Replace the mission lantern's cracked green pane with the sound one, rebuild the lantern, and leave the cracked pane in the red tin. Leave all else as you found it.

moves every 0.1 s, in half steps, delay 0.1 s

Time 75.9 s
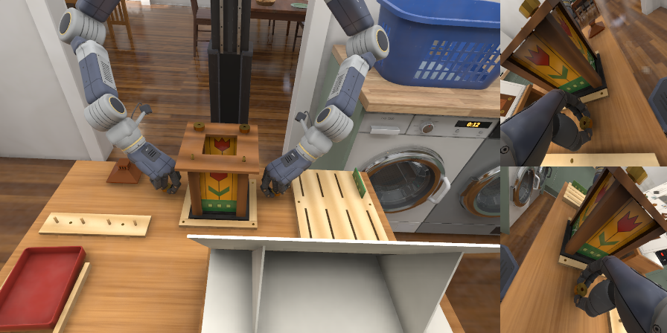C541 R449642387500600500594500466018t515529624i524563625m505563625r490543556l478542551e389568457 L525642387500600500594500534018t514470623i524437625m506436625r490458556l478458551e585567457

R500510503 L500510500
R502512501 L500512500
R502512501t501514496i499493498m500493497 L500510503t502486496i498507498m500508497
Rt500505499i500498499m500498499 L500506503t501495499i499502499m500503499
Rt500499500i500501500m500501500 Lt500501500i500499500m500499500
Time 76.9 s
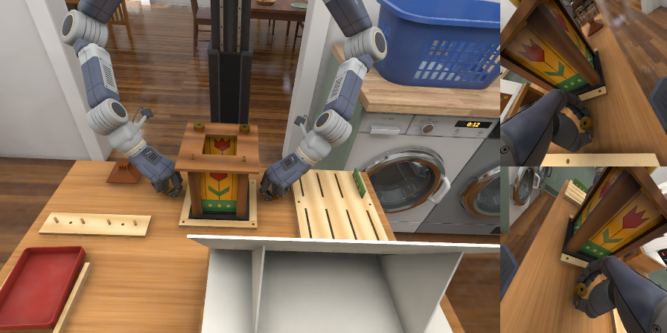C541 R450645387500600500594500466028t515525624i524567625m505567625r490543556l478542551e390569457 L525645387500600500594500534028t514475624i524432625m506432625r490458556l478458551e584568457

R499500502i500502500r500498507l500498506 Lt501502500i500498500r500501504l500501503
Rl500499505 Lm500499500r500500505l501502505
Rr500500504 Lr500501505l500500503
Rr500500502 Lt500501501r500500503l500499503
Rr500500502l500500502 Lr500500502l500500502
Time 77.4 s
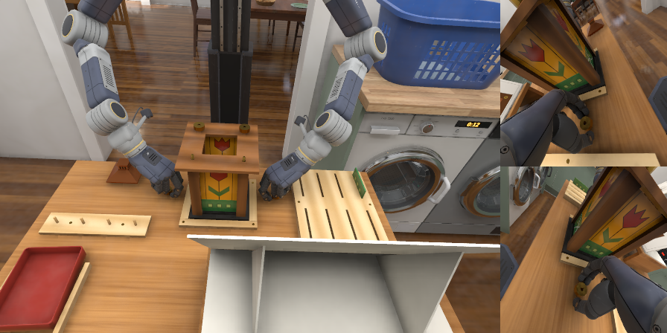C541 R449645387500600500594500466032t515523624i524570625m506570625r490541564l478539558e390569457 L525645387500600500594500534032t515477624i524430625m506430625r490459563l478460556e584568457

Lr500500502
hold
R500494503r500500501 L500494503l501500501
R500474503 L500474503r500501501l501500501
R499450502 L500450503500502500500
R493424505500492500500 L503424505500510500500r500501501l500501501e532470492
